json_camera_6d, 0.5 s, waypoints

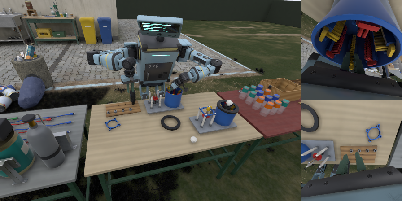R -149 -74 1036, -4 81 59, -88 25 -41, 23. L 182 -94 1290, -42 42 81, -72 40 -57, 13. Base. Camera 833, 4 -80 -59
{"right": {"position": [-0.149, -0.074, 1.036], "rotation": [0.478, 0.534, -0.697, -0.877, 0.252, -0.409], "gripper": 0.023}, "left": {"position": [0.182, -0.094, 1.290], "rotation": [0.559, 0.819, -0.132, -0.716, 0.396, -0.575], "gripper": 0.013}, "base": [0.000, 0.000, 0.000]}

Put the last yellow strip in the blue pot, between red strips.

{"right": {"position": [-0.149, -0.074, 1.036], "rotation": [0.478, 0.534, -0.697, -0.877, 0.252, -0.409], "gripper": 0.063}, "left": {"position": [0.181, -0.084, 1.297], "rotation": [0.559, 0.818, -0.134, -0.716, 0.396, -0.575], "gripper": 0.023}, "base": [0.000, 0.000, 0.000]}
